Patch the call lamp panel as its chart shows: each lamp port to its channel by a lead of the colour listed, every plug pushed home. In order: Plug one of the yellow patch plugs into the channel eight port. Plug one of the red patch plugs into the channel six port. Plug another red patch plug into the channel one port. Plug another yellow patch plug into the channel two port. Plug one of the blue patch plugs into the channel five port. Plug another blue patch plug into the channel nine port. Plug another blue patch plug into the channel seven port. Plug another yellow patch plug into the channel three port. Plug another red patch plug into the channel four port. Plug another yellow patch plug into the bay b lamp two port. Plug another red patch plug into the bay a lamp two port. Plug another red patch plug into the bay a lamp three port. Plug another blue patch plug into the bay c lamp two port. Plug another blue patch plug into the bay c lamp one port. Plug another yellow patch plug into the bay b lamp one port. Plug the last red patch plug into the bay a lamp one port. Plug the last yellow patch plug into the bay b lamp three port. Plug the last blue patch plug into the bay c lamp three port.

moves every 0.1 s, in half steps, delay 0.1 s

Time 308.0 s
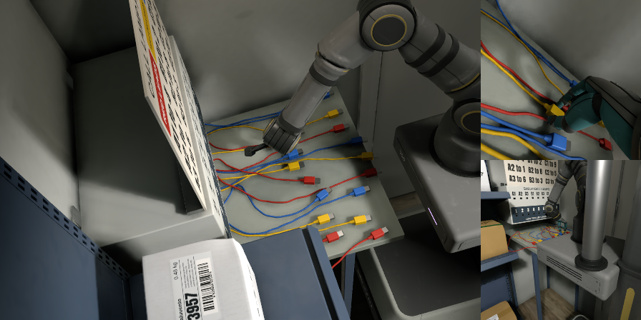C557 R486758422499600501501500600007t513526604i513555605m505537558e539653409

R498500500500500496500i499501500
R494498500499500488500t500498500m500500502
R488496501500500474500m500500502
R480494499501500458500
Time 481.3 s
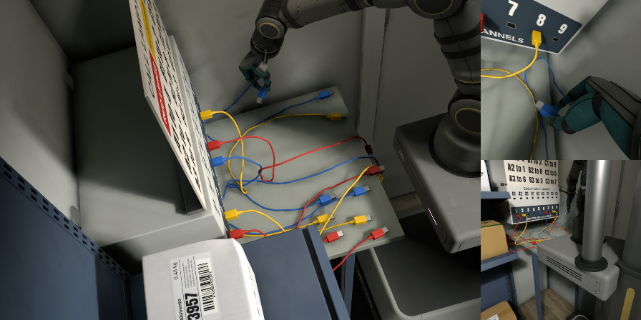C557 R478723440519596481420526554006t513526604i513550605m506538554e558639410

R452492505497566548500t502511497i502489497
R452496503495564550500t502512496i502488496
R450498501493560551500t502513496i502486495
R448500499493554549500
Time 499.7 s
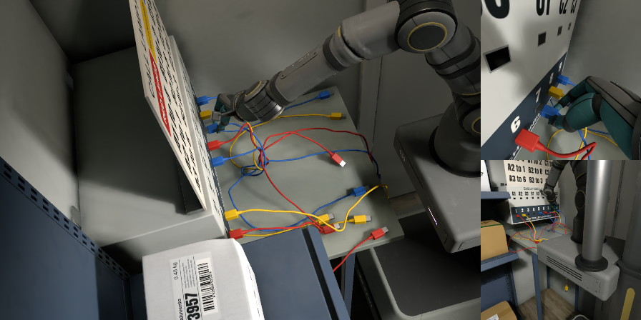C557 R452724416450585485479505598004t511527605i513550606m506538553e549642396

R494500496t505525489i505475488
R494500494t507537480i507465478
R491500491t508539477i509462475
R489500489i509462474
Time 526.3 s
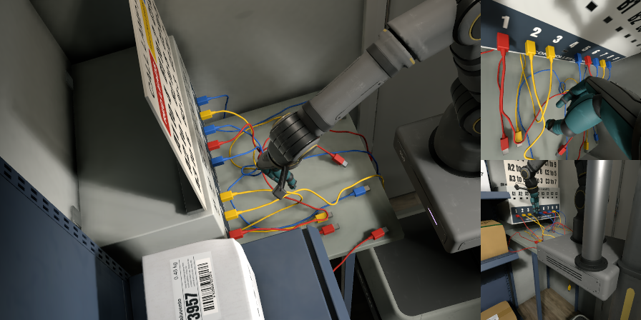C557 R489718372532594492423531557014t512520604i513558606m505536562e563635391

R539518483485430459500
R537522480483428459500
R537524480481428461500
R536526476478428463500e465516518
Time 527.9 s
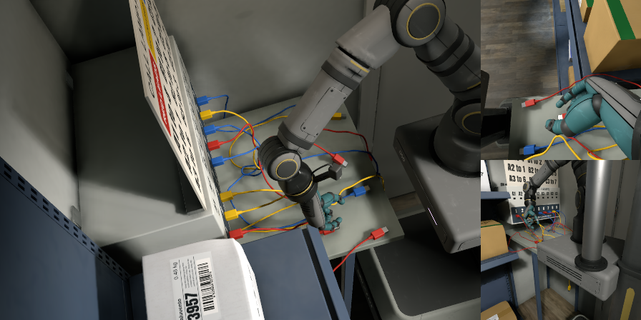C557 R515733360561571536481557420014t512520604i513558606m505536562e545646402

R535532484445440492500
R533534484443442494500
R533540488442446496500
R531546490444450498500
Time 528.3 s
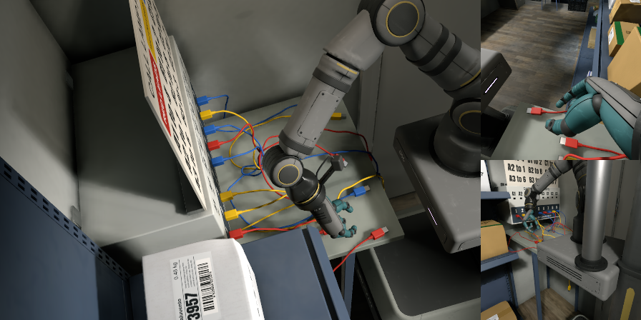C557 R521738357553578534513532406014t512520604i513558606m505536562e540652409

R532552494452458497500
R530554496462468498500
R524548496476480500500
R518540497486490501500
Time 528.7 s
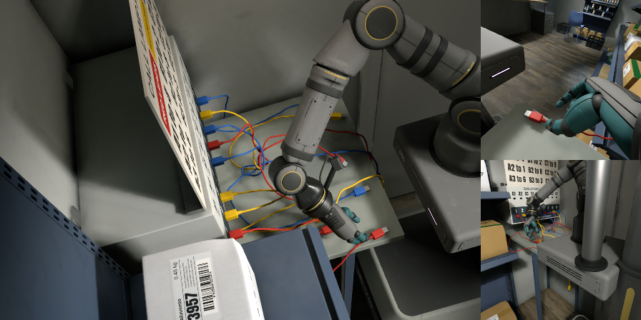C557 R525746355547585523536506407014t512520604i513558606m505536562e534661415

R512524499
hold
hold
hold
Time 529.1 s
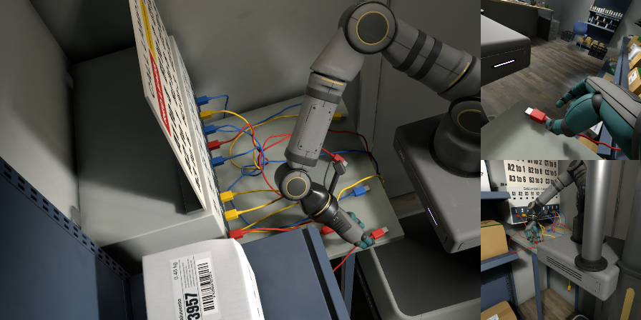C557 R528751355545587520540500409014t512520604i513558606m505536562e532664417

R500500500
hold
R500502500
R504510502
R508520503500498500500
R516532507
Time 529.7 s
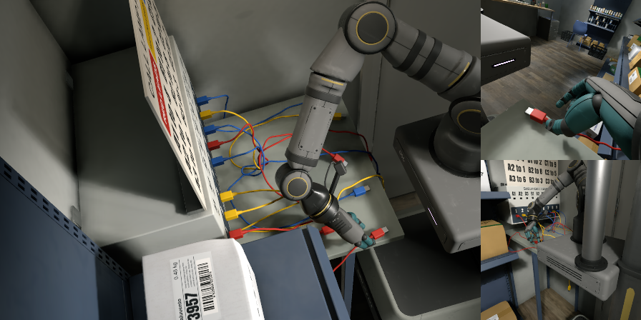C557 R528752355545587520540500408014t512520604i513558606m505536562e532665417

R521538509t500502500i500496500
R519538509t500505500i500494500
R516530507i500493500
R510520505t501504500i501493500
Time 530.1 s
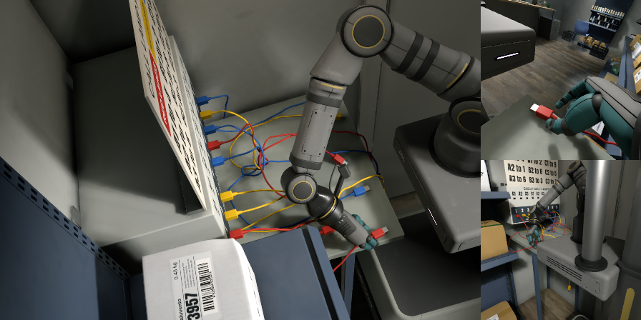C557 R531757356545587521541500409011t512522604i513555606m505536562e531667417

Rt500504500i501493500
Rt501500500
Rt500505499i501493498
Rt501510497i502489495m500500498
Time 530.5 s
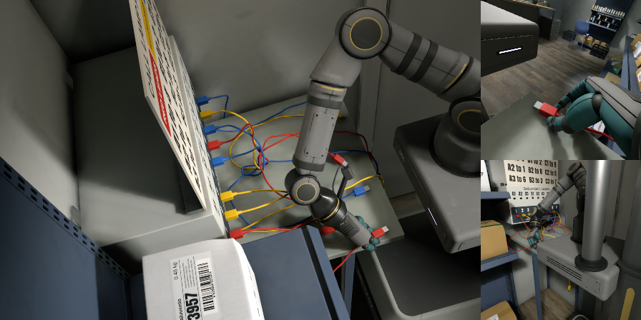C557 R532759356545587521541500409006t513525605i513550607m505536562e531668417

Rt501514496i502486494m500500497
Ri502487495
Rt501515495i502487495m500500497
R500498500
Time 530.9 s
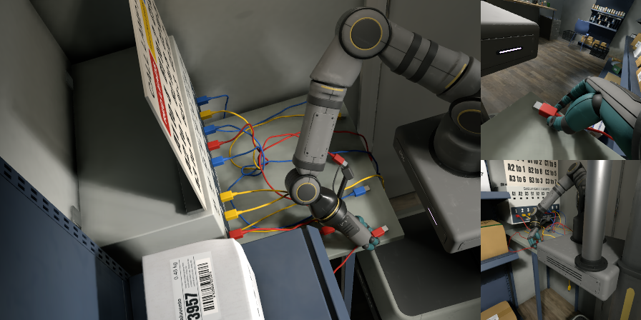C557 R532759357545587521541500409005t513525604i513549605m506536560e531668417

R500492500t501514496m500500497
R498482500
R496468500506504500500
R492456501514510499500m500500497
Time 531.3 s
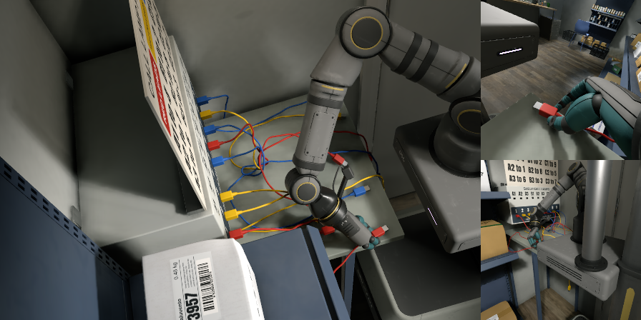C557 R532759357545587521541500409004t512526604i513549605m506537557e531667417

R486448503526522500500
R478444505538532502500
R472444506548544503500
R468446508554550502500m500501499
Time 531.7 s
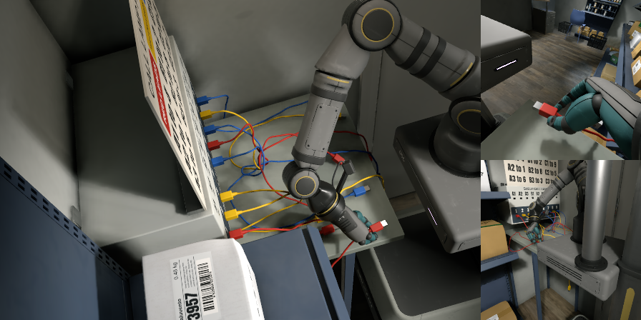C557 R530751357547584526533511406004t512526604i513549605m506537554e535660415

R466446508556556504500
R467448510557560506500
R467446510555562510500
R465448512553564513500
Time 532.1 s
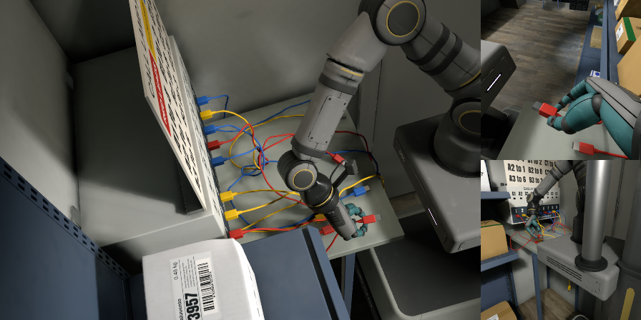C557 R526743359555576536505539408005t512526604i513549605m506538553e542650408

R465448512551566515500
R465448514547568515500
R463452516545570517500
R461456521541570519500
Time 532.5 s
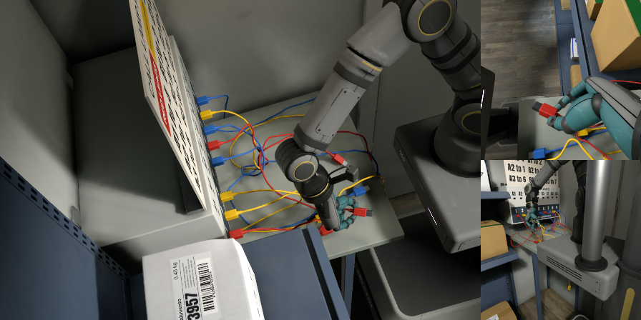C557 R521734361562570535472562427005t512526604i513549605m506538553e550642401

R460462525539570521500
R458468531538570524500
R456476535534572526500
R454482539532572528500
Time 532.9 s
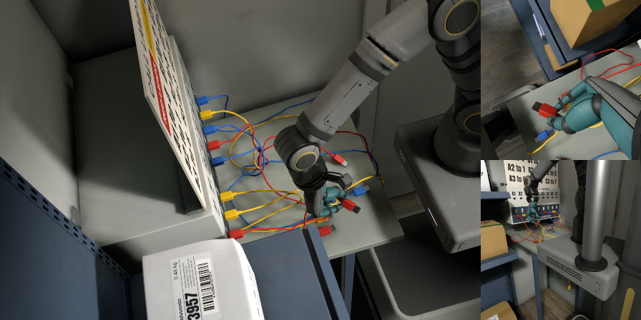C557 R515728364567570526442570458005t512526604i513549605m506538553e557638396

R453484541528572532500
R453486543526572534500t502514495
R453486545522572537500
R455488545520572537500
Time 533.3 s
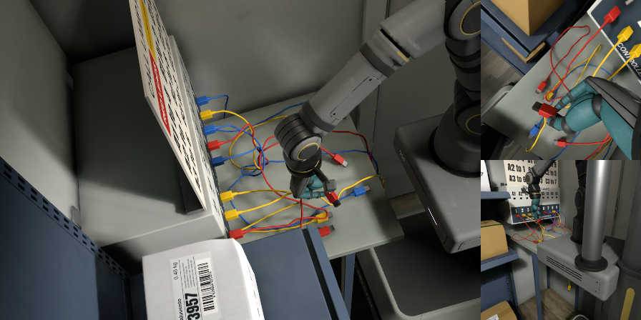C557 R507726369562577512422563497005t512526604i513549605m506538553e562636394

R455488545517572539500
R457488543515572541500
R457488541511572545500
R457488541509570548500
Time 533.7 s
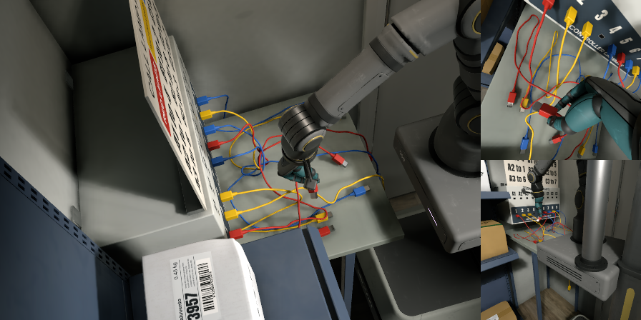C557 R500724376548588498418545534005t512526604i513549605m506538553e566634393

R454488537505568550500
R454490533503568550500
R452492525499566552500
R451494521498564554500
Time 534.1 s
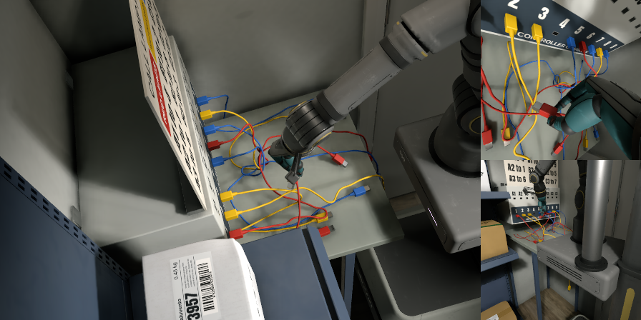C557 R492723382521597489428523565005t513526604i513549605m506538553e569634392

R449496517496562556500
R449498517494562559500
R447500513492558559500
R445500512490554557500
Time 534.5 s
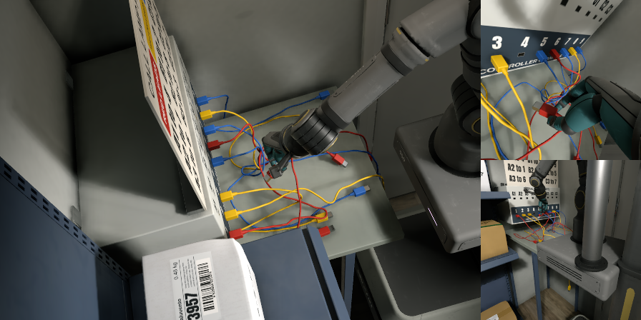C557 R484722385488598486450506586005t513526604i513549605m506538553e568634392

R442504506489544551500
R438508502491534541500
R438514496494522528500e442522500
R439516492
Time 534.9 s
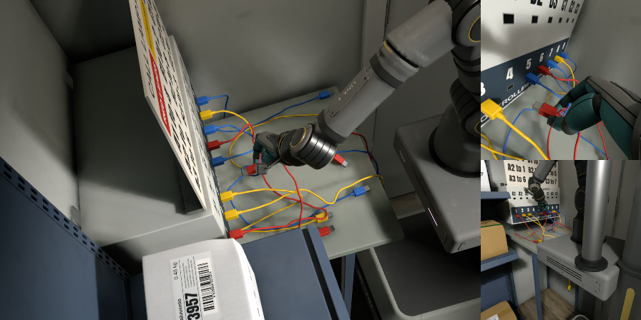C557 R474723386458590488473500596005t513526604i513549605m506538553e562636390

R449516491
R461512492
hold
R488504499
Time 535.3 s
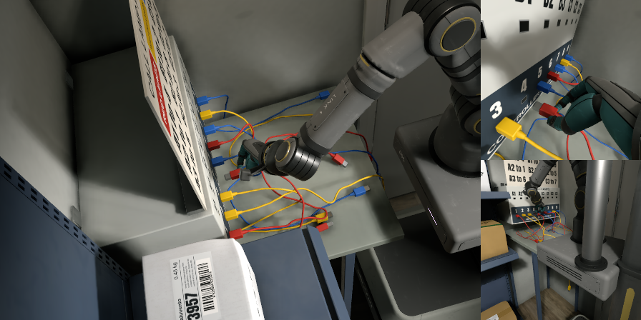C557 R465725385451587489478500598005t513526604i513549605m506538553e554639390

hold
hold
hold
R498498500500502502500
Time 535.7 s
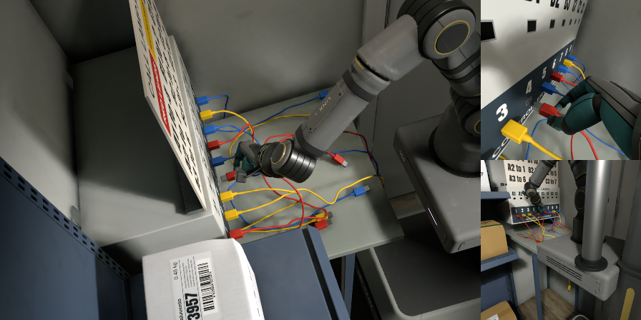C557 R464725384451587489478500598005t513526604i513549605m506538553e552640390

R494496498500504504500
R492496499
R490498497
R488498499
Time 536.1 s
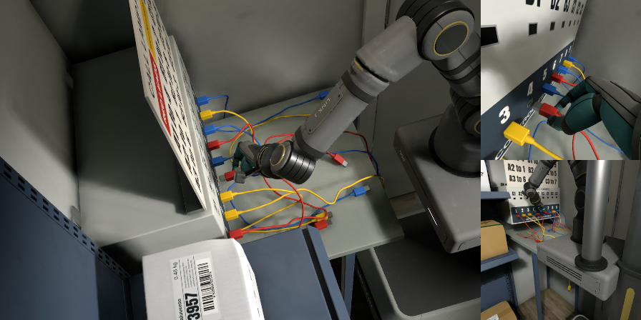C557 R463725384450586490480499598005t513526604i513549605m506538553e552640390

R488498497
R488500499
R488500497
R486500499
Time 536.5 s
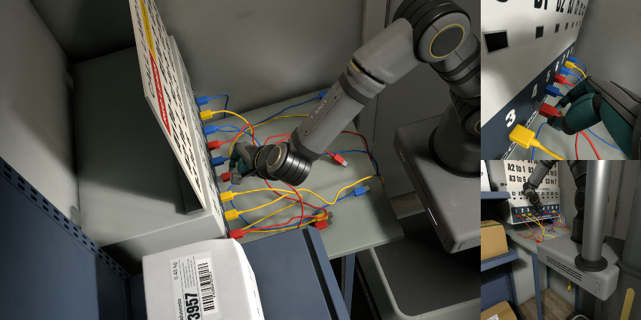C557 R461725384449586490480499598005t513526604i513549605m506538553e551641390

R488500499
R490500499
hold
Rt504513496
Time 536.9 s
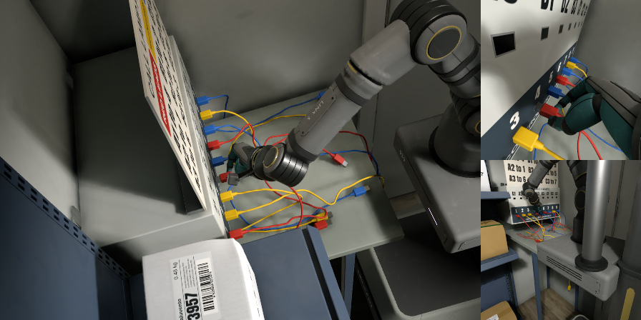C557 R460725384450586490480499598005t512526604i513549606m506538553e550642390

hold
hold
R494498498t505523491i505477489
R494498496t507534482i508466479
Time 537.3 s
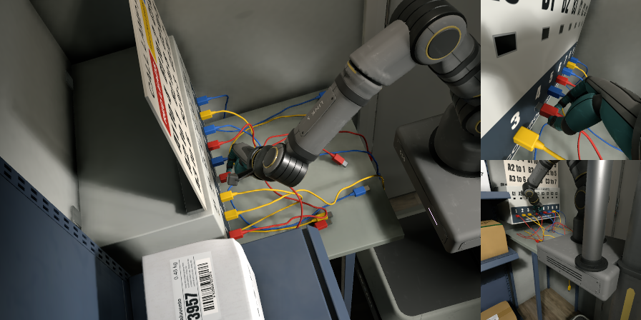C557 R460725383450586490480499598005t512526604i513549605m506538553e549642390

R491500493t507537479i509464476
R489500489
R487500487
R485500485
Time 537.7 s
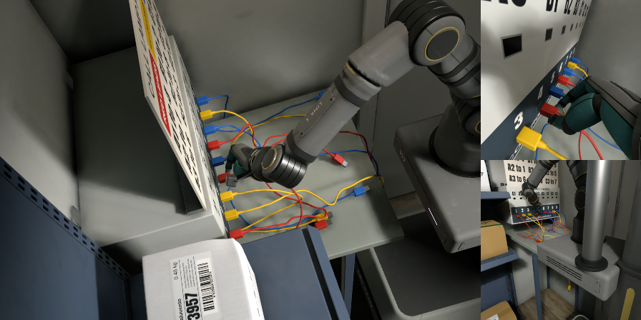C557 R459725383450586491480499598003t513528603i513549605m506538553e549642389

R481500483i509463475
R479500483
R475500484
R475502486t506535480
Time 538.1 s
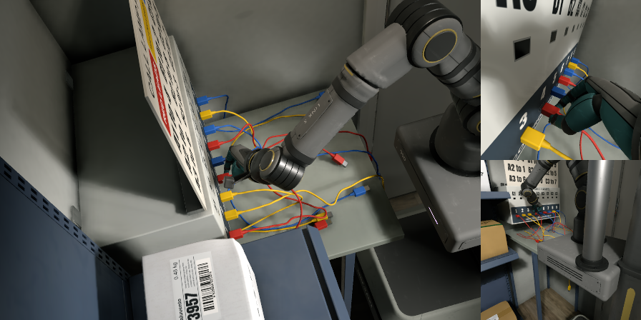C557 R459725382450586491481499598003t511529603i513550606m506538553e548643389

R475502488
R479500491
hold
hold
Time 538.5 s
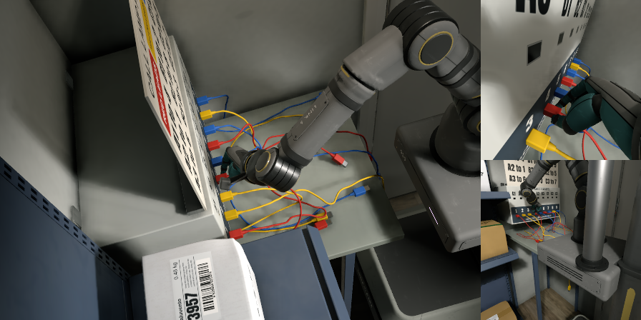C557 R457725382450586491481499598002t508530602i513552606m506538553e546644389

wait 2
R488502493t505518493i504477491
R490502495t501500500i500499500
R494502498t501499500i500501500
R498502504t501500500i500499499
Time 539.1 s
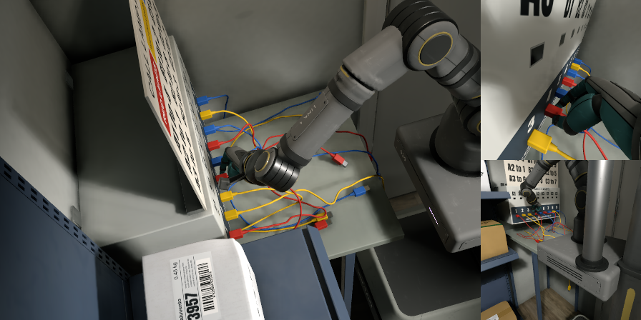C557 R456725381450586491481499598003t506530602i513553607m506538553e546644389

R507500510t501500500i500498499
R511498511t500499500i500499500
R511498509t501493500i500506499m500500502
R509498507t503492501
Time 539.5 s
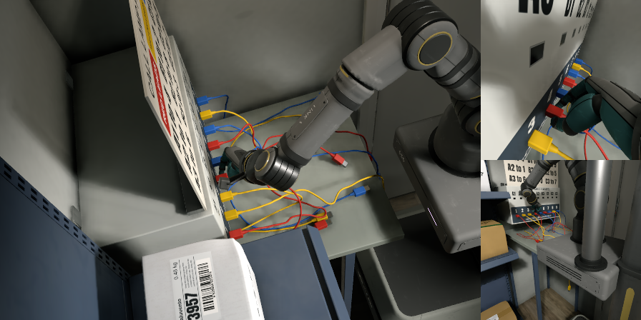C557 R456725382449586490480499598006t508527603i513554606m506538553e547644389

R510492507t505492501i500504499m500499506
R516484507t504497501m500500505
R529470510t502500501i500499500m500500505
R545460515500502496500m500500502
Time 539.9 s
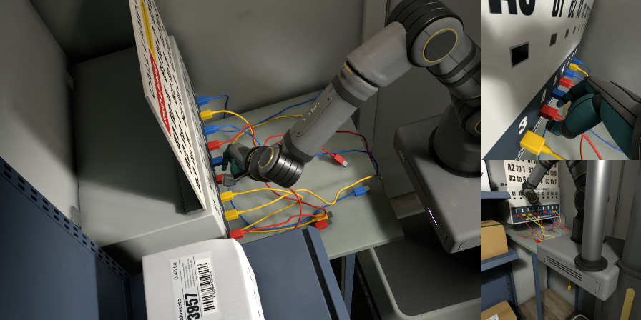C557 R458724383449586490480499598016t512519604i513559605m506537558e549642390

R564458528499504490500m499500502
R581462541499506480500
R594478562498510468500m500500502
R603494579497514456500
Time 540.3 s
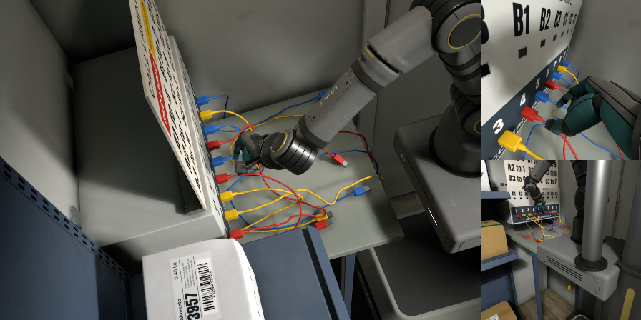C557 R467718386452587491481500598015t512520605i513558605m505537561e558637391

R604512595499516448500
R601524606498518442500
R590536616498518440500
R580546623500520438500
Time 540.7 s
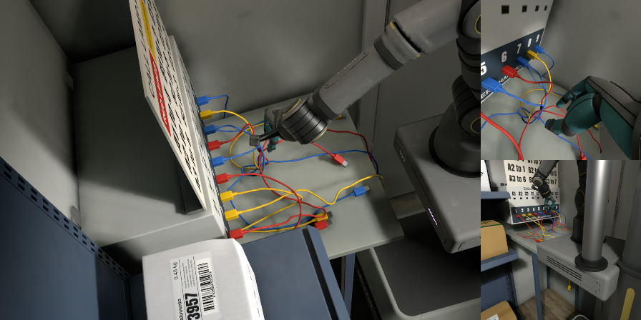C557 R484718400474596493489504599015t512520605i513558605m506537562e567634393

R569552630500520438500
R561558634502520438500
R557562633502518440500
R556568627502518440500e419544553
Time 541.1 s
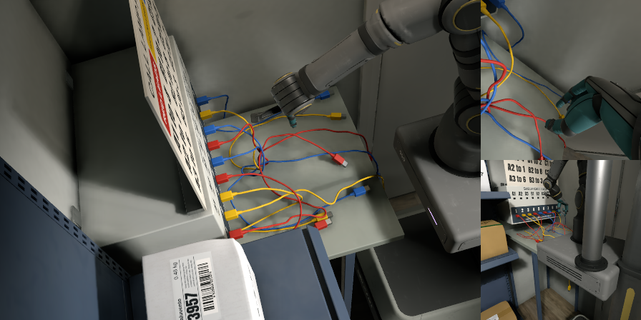C557 R496726420506600494502506600015t512520605i513558605m506537562e562636397

R557578609502518444500
R558586586503516450500
R554590555504512462500
R550584529502508472500
